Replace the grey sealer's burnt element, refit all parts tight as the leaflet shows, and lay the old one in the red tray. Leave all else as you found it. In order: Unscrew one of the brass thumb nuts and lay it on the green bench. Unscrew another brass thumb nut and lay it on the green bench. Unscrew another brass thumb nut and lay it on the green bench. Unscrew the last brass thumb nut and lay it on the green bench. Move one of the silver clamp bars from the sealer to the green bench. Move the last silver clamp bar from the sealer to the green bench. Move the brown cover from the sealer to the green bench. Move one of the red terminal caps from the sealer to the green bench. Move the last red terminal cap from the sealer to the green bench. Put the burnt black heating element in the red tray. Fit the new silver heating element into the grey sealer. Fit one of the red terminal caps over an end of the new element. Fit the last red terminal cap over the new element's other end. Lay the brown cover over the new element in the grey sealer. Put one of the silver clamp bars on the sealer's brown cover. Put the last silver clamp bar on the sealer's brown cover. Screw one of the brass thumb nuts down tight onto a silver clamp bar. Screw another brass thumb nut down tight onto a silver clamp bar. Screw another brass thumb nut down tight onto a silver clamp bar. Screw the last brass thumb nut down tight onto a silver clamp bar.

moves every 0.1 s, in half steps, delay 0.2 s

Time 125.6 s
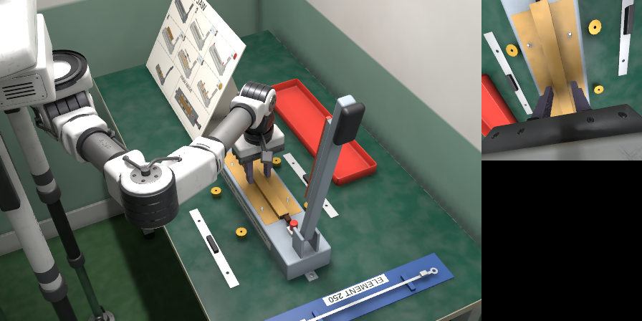C543 R503747494500600500409500459035e457677418

hold
R500500500500500500482
hold
hold
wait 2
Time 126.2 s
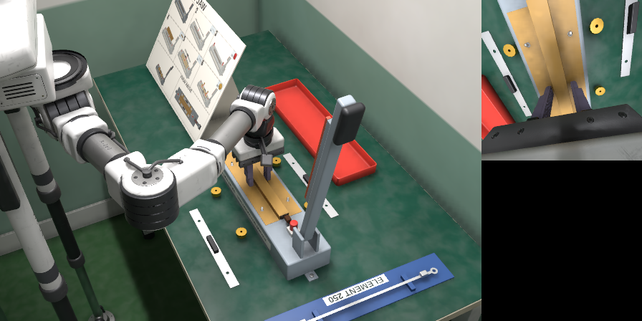C543 R503748494500600500409500459035e457678418

hold
hold
R500500500500500500493
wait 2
R500496500497500505500
R500492500495500512500
R500488500491500521500
